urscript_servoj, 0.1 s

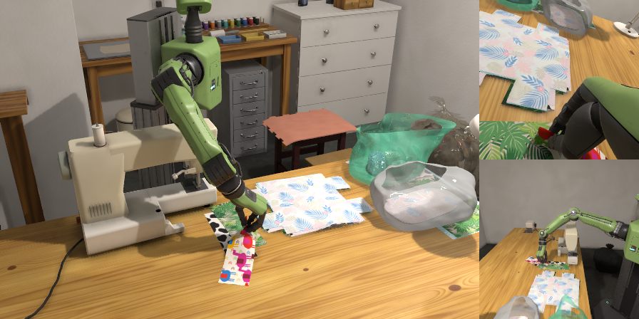R joints -54 120 65 48 108, 479 -508 829, -21 13 -97, 91 39 -14, 0, tips 15 33 124, 21 46 124, 2 46 125, -12 47 121. Torso joints 565. Camera 937 -1597 1649, -36 81 -46, 92 40 -1
servoj([-0.9406, 2.1003, 1.1402, 0.8361, 1.8843])
rq_move(255)
set_thumb([0.015, 0.033, 0.124])
set_index([0.021, 0.046, 0.124])
set_middle([0.002, 0.046, 0.125])
set_ring([-0.012, 0.047, 0.121])
set_torso([0.565])

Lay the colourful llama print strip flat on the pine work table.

servoj([-0.9241, 2.0696, 1.1642, 0.9283, 1.7514])
set_thumb([0.019, 0.063, 0.111])
set_index([0.019, 0.029, 0.115])
set_middle([0.005, 0.038, 0.120])
